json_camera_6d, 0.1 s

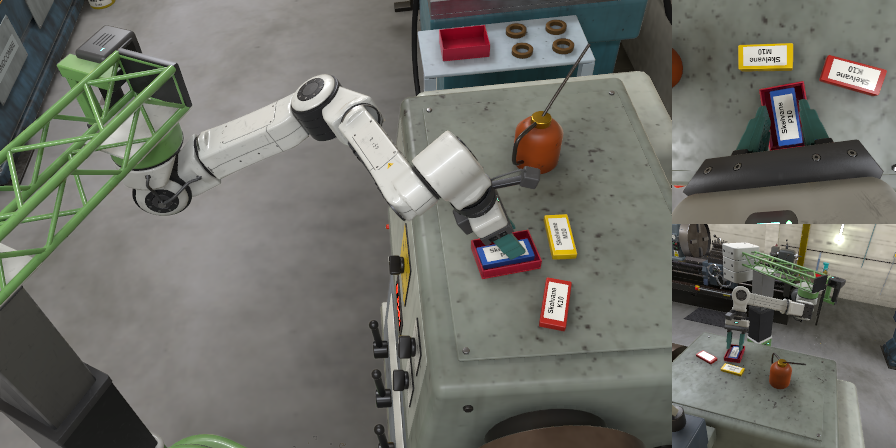R 286 24 1120, 57 49 67, 14 74 -66, 42. Camera 943, -11 -65 -75
{"arm": {"position": [0.286, 0.024, 1.120], "rotation": [0.813, -0.466, -0.349, 0.140, 0.738, -0.660], "gripper": 0.042}}

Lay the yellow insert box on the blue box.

{"arm": {"position": [0.312, 0.008, 1.116], "rotation": [0.782, -0.461, -0.419, 0.088, 0.748, -0.658], "gripper": 0.082}}
